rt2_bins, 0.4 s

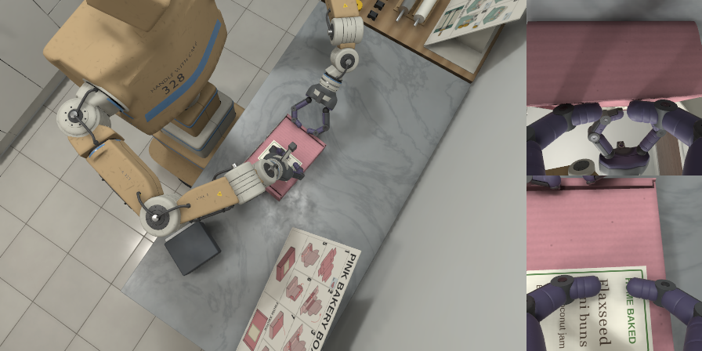R 477 -32 74, 15 54 -83, 98 -22 4, 21, tips 0 -19 130, 0 18 130. L 454 63 76, 1 -82 -58, 100 -1 4, 20, tips 0 19 130, 0 -18 131. Base. Camera 533 -279 1068, -10 16 -98, 84 55 0

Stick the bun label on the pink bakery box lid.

0 127 97 128 128 128 128 205 128 128 128 128 128 128 128 128 128 128 128 128 209 128 128 128 128 128 128 128 128 128
